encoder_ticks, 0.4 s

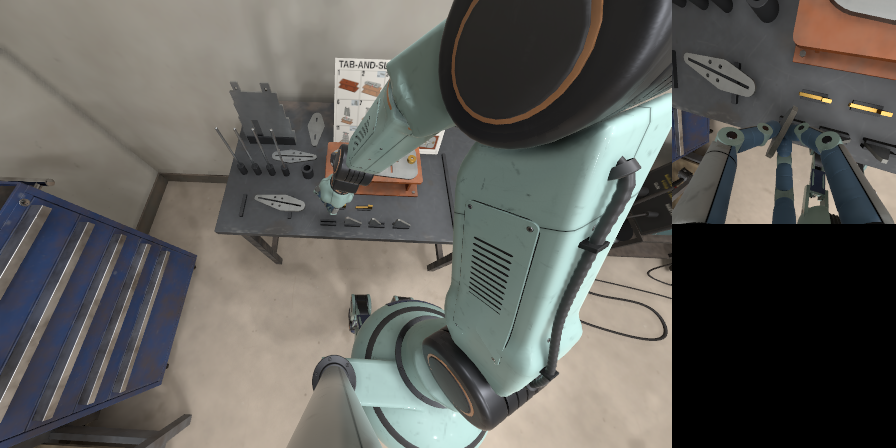R joints -30 24 128 33 9 106, 349 253 878, 15 25 -96, -31 -91 -29, 3, tips 0 -13 146, 4 5 146, -8 5 145. Torso joints 276. Base. Camera 29 213 1500, 37 2 -93, 5 -100 0
1711,2318,3500,2422,2145,3257,3,0,-13,146,4,5,146,-8,5,145,276,0,0,2048

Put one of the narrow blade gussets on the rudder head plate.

1702,2279,3481,2083,2188,3227,0,0,-4,141,-5,-3,139,1,-1,139,276,0,0,2048
